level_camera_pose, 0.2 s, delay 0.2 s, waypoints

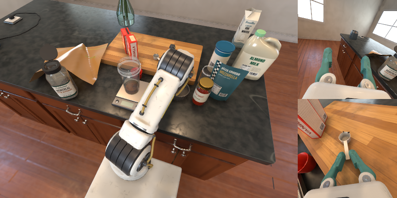R 79 605 696, -46 51 73, 85 0 53, 8. L -568 434 138, -72 2 69, 69 1 72, 72. Camera 663, 0 81 58, 100 0 0
R520651424454551573585500553008 L358608285428502569569501572072

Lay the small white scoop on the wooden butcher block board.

R520651424454551573585500553029
